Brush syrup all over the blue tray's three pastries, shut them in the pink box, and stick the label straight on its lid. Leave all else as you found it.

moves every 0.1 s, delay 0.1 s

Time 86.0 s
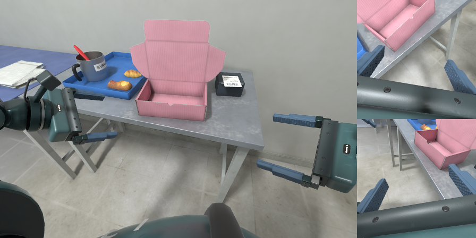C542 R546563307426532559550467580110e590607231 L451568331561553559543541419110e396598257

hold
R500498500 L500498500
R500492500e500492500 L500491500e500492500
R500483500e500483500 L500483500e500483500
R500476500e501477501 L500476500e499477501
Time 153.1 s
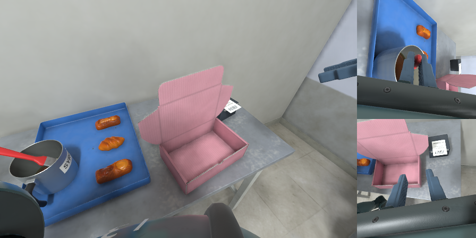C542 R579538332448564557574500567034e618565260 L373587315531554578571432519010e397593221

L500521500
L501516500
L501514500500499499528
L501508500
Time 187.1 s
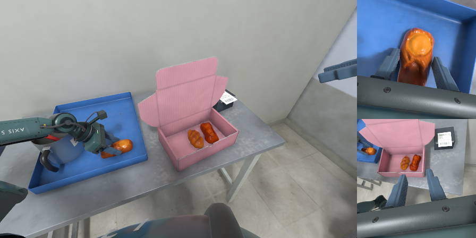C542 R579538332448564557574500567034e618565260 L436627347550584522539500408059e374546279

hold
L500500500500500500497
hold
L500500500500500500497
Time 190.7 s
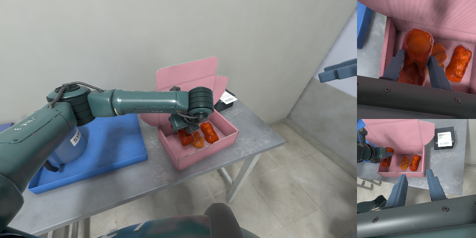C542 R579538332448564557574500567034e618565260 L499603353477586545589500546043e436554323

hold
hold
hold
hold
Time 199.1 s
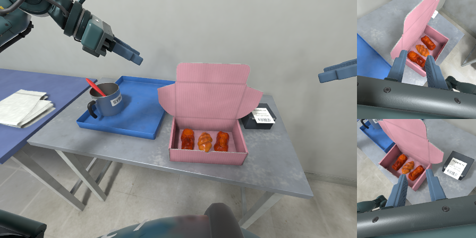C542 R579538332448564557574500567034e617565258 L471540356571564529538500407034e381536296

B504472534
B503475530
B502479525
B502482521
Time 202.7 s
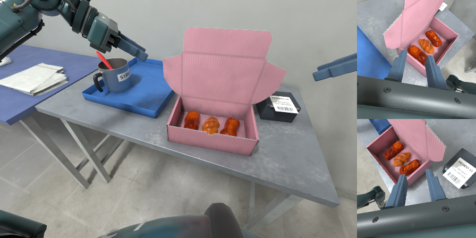C542 R579540339449571549568498574034e617559265 L477538361578560520526498404034e388537301

R504510539493487490500e486466531 L525488527501516490500
R504509539493487489500e482463531 L523486527501516490500
R503510537493487489500e476463532 L523486526502516491500
R502512530493487489500 L524488524502516491500
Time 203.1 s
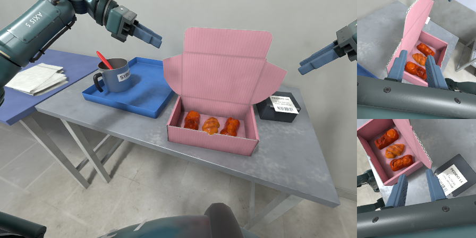C542 R581543355453583531552498585034e610544278 L487533372588548500502497400034e403538314

R499513523493487489500 L525490522502516492500
R498513517494489490500 L523494519501514493500
R497510511496491493500 L519495515501511494500
R498506506498494495500 L511498509501507496500
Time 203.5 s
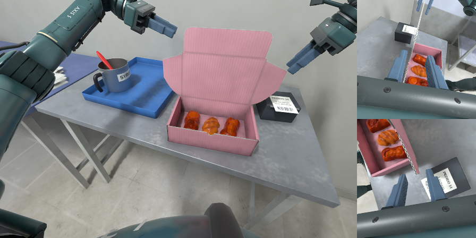C542 R580548362460590517538500592034e600536286 L496530379590540483482499402034e420536322

L505499504
hold
hold
R500501500
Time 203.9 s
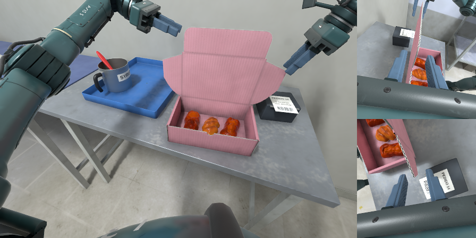C542 R580549363462591514535500594034e597533288 L498529381590537480478500402034e428534324

hold
R499501500500500500494 L500501500499500500494
R497505500500498500500 L505502499
R494511500500496500494 L511505497500500500494
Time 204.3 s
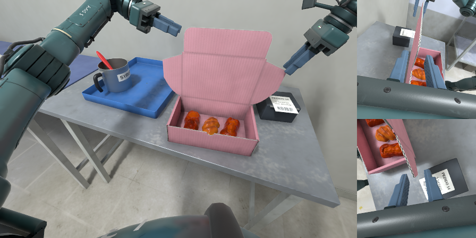C542 R579550363462591514534499594028e597534288 L498530381591537479478500402028e429534324

R490518501500493500500 L516507496
R488521501499492500496 L518508496500500500494
R489520501499493500500 L517508496
R492516501500495501500 L514506496
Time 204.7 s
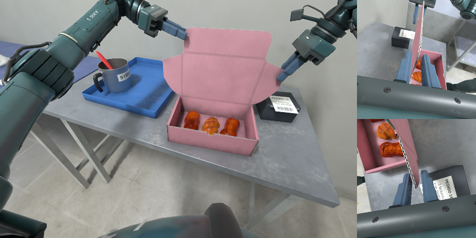C542 R575557364461592510525500597019e596537289 L505532379591537480478500402018e429536324

R496508501501497501500 L508503498
R498502500
L500501500
R500500500500500500494 L499500500500500500494
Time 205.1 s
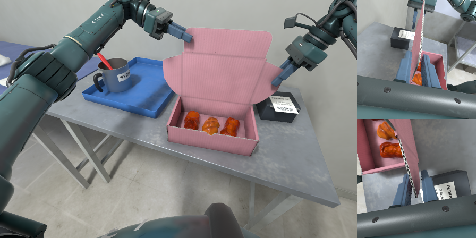C542 R574560364460591509522500598019e595539289 L508534379590537480478500402018e430537324

R501500500
L500500500
R500500500499500499496 L500500500500500500496
R500500500 L500500500
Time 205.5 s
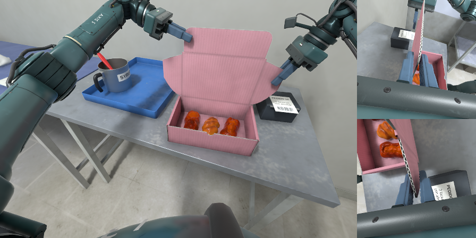C542 R574560364460591509522500598009e595539289 L507534379591537480478500402008e430537324

R500500500500500500497 L500500500500500500497
hold
hold
hold
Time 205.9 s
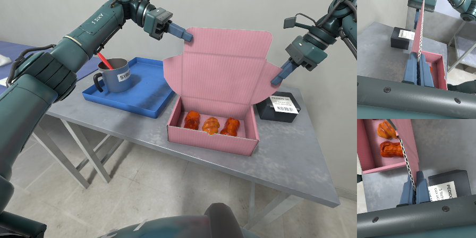C542 R574560364461591509522500598003e595539290 L507534379591537480478500402002e430537324

R500500500500500500497
hold
hold
R500500500500500500504 L500500499504500499500
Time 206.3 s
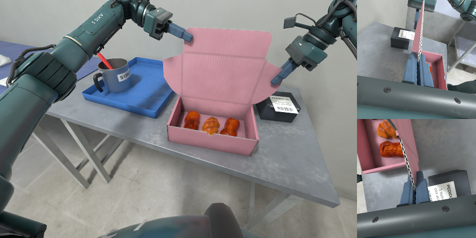C542 R574560364461592509522500598003e595539290 L507534379591537480478500402002e430537324

L500500497509500498500
L499501495514499497500
L498501493517499496500
L498501493519500496500
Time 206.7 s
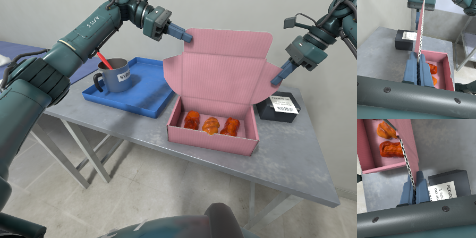C542 R574560364461592509522499598003e595539289 L507534377592537485479515403002e426540323

L499502494520500496500
L499502494520500496500
L498503494520499495500
L498503494520499495500
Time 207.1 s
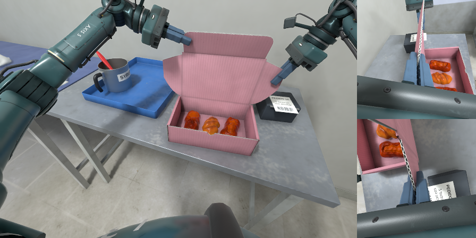C542 R574560364461592510522499598003e596539289 L507535374594534496480544413003e416546320

L498503495520499495500
L498504495520500495500
L498504495520500495500
L498504496520499495500
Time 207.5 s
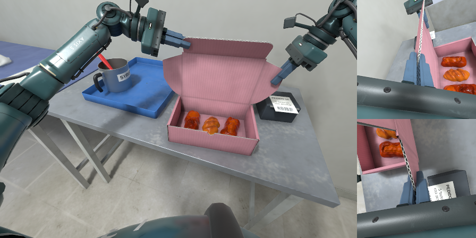C542 R574560364461592510522499598003e596539289 L506536372596529504483565426003e411551317

L498505496520499495500
L498505497520499495500
L498505497520499495500
L498505498520499495500
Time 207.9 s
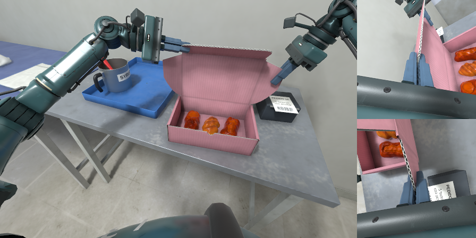C542 R574560364461592510522499598003e595539289 L506538370597520510488584447003e407557313

L498505498519499495500
L498504499516499496500
L499503499512499497533
R501500499499500501500 L499501500507499498500
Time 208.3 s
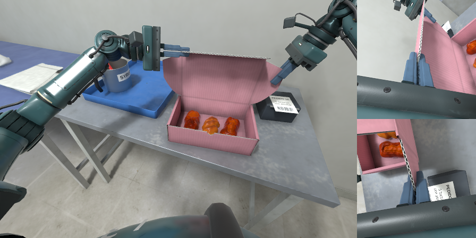C542 R574560364461592510522499598003e595539289 L505541369598512514492595469003e405564310

hold
hold
hold
hold
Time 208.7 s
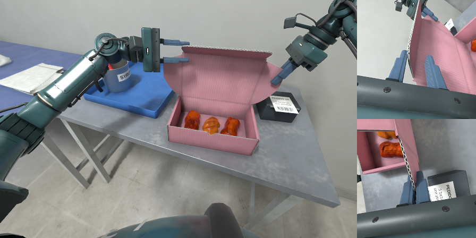C542 R574560364461591510522499598003e596539289 L505541369598510515494596473036e405565309

L500502499
L500507497
L500514495
L501520495
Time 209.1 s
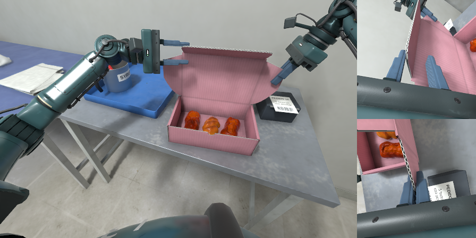C542 R574560364461591510522499598003e596539289 L505543368598510516494596473036e404566308

L502524495e495508493
L502523497
L502520500
L501509499495501502500
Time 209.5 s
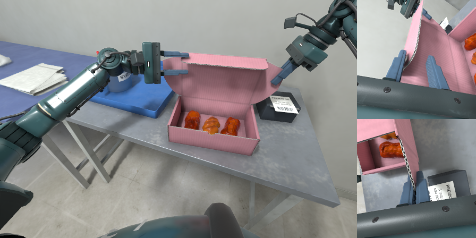C542 R574560364461591510522499598003e596539289 L505550367598509516495596474037e403569306

L498497497491501503500
L491487495486501505500
L482482495482500506500
L476484498481499506500
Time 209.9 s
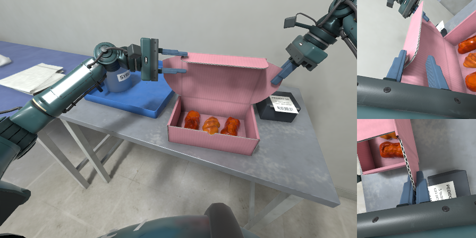C542 R574560364461591510522499598003e595539289 L503546366598515513491591460036e402566307

L476488501482498507500
L482494506484496510500
R499500500 L487498511486493512500
L490501513487492513500
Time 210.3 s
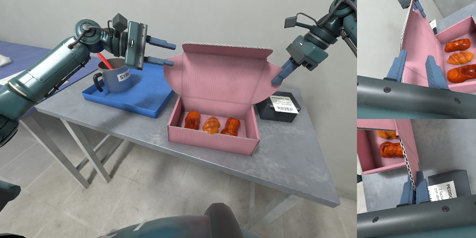C542 R574559364460591509522500598003e595539289 L493542367594532514483575436036e397554308

L491502513487492513500
L492502512487493513500
L492503512487493513500
L492503512488493513500
